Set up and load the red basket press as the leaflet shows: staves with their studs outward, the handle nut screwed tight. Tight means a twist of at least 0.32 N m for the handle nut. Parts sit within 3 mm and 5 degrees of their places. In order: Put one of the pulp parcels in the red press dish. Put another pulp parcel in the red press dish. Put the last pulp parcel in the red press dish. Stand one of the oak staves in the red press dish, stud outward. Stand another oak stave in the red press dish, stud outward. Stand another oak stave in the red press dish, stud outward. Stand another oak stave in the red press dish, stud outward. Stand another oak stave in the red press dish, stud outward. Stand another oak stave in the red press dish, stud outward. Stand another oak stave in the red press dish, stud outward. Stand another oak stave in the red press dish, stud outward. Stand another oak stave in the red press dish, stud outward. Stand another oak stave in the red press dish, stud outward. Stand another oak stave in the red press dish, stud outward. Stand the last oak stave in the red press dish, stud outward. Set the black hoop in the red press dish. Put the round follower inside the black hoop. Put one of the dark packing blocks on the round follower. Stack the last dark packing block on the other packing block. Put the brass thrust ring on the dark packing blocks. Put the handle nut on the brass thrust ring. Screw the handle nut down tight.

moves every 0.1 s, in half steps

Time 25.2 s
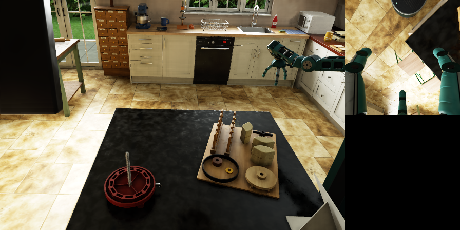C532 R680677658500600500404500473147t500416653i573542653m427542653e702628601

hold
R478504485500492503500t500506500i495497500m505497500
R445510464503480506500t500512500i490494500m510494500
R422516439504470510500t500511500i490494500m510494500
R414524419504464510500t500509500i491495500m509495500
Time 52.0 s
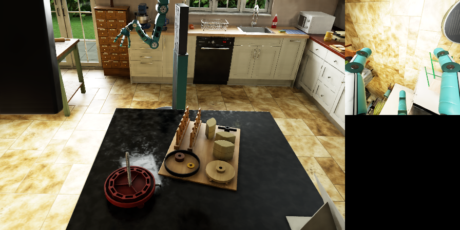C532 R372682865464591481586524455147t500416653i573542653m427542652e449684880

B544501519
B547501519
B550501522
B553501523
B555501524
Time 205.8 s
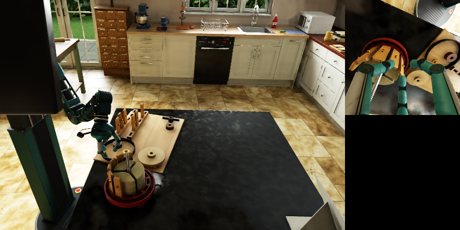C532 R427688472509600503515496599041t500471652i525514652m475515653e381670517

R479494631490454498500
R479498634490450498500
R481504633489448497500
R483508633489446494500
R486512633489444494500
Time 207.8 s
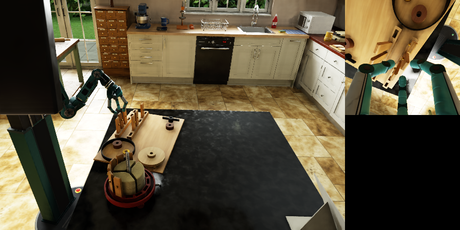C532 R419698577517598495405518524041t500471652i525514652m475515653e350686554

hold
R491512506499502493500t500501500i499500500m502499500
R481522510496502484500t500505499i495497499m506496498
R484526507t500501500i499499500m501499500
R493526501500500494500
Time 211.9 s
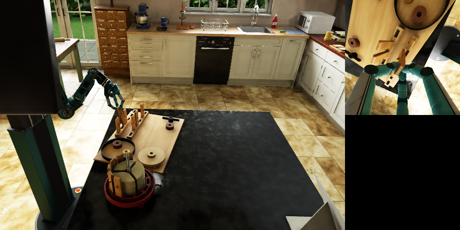C532 R417695579524597494406524526004t500481652i505503648m495503650e347686553

R520414475520512503500
R539394463523514500500
R555396453517512497500
R566400445510508490500
R572406439505506485500
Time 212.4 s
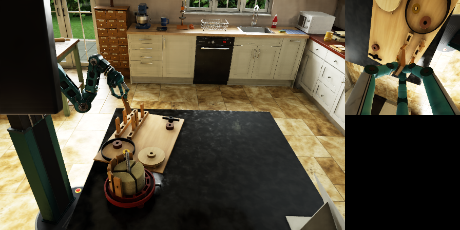C532 R430669567528596507411523538004t500481652i505503648m495503650e371679560

R572412431500506483500
R571422421497508486500
R571436409494508491500
R571450401493510501500
R567470391494512511500
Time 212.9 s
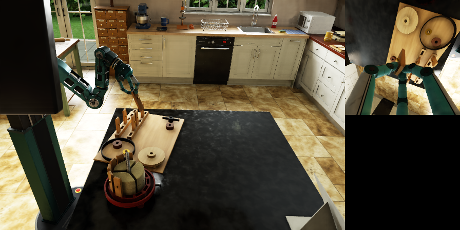C532 R449651544533594501415529544004t500481652i505503648m495503650e394667551

R563486384495514518500
R560500381497516520500
R560506381498516516500
R559514382498514513500
R559518382497514508500
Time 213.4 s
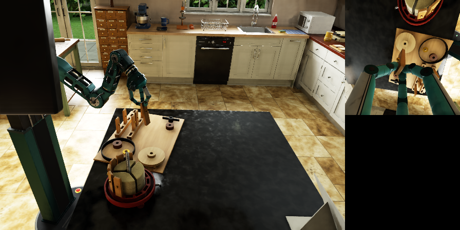C532 R464652513517598497418516554004t500481652i505503648m495503650e404655533

R554522381500514506500
R547528379500514506500
R540534378500514503500
R532540378500516503500
R522544376500518503500
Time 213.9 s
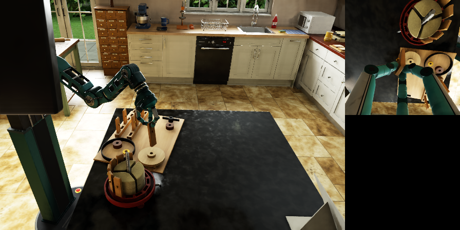C532 R474660480511599496425511565004t500481652i505503648m495503650e406645517

R512548377500518503500
R502552378500518503500
R492556382500516503500
R481564385500516503500
R469570393501518504500
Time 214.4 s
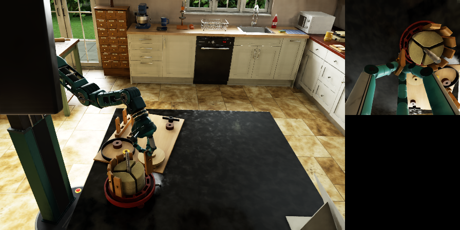C532 R472675448506600497435507576004t500481652i505503648m495503650e405634502

R462578412501516504500
R463580436500512503500
R471566473499506501500
R480542502
R487526518
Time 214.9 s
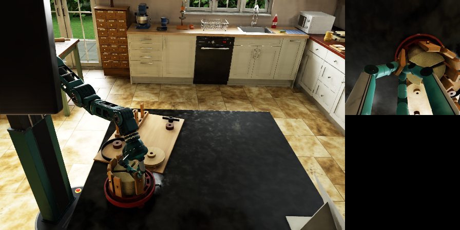C532 R464690438504600497441505581004t500481652i505503648m495503650e401632496

R493514515
R497506508
hold
hold
hold
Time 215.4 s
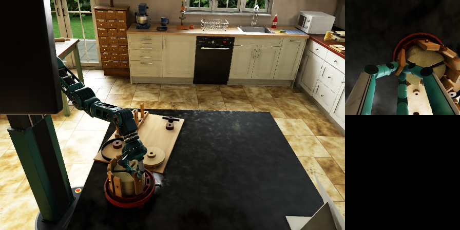C532 R463691439504600497441505581004t500481652i505503648m495503650e399637497

hold
hold
hold
hold
R499504501501502501500
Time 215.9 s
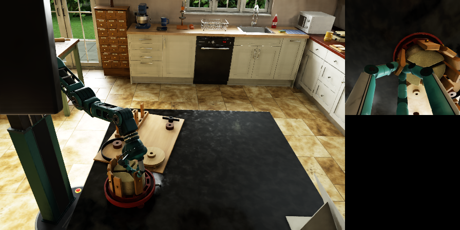C532 R463691440503600497441505581004t500481652i505503648m495503650e399637497

R499508501503502503500
R499512501
R500510500
R500512500
R500510500
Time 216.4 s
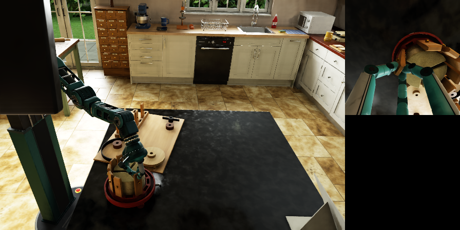C532 R463694440502600498442503581004t500481652i505503648m495503650e400635497

R500512500
R500512500
R500510500
R500512500
R499512501
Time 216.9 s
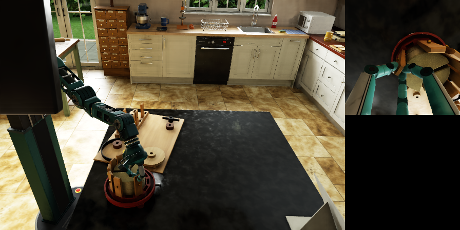C532 R463697440502600498442503581004t500481652i505503648m495503650e400635497

R499510501
R500508500
R500504500
hold
hold
